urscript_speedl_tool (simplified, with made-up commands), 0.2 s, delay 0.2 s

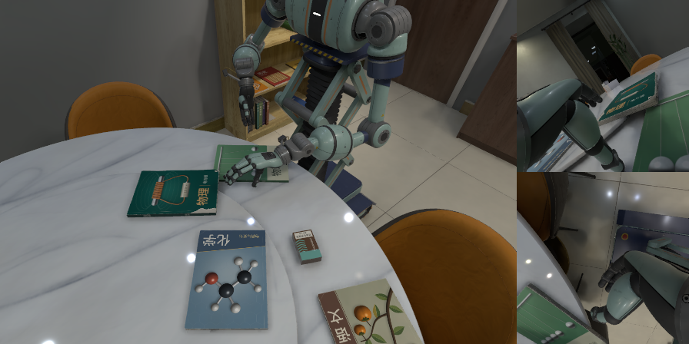R -43 692 1018, 16 30 -94, -5 95 30, 36, tips 15 21 124, 21 73 126, 4 72 125, -12 73 122. L -50 681 662, -57 77 -27, 69 63 35, 96, tips 15 12 123, 21 -106 124, 4 -106 125, -13 -107 122. Camera 716, 0 70 72, 100 0 0

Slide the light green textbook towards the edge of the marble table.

right: speedl(in_tool([0.000, 0.000, 0.000, 0.00, 0.00, 0.00]), a=5)
right: rq_move(159)
right: set_thumb([0.000, 0.000, 0.000])
right: set_index([0.000, 0.000, 0.000])
right: set_middle([0.000, 0.000, 0.000])
right: set_ring([0.000, 0.000, 0.000])
left: speedl(in_tool([0.069, 0.021, -0.017, 0.00, 0.00, 0.00]), a=5)
left: rq_move(0)
left: set_thumb([-0.001, -0.008, 0.001])
left: set_index([0.000, 0.000, 0.000])
left: set_middle([0.000, 0.000, 0.000])
left: set_ring([0.000, 0.000, 0.000])
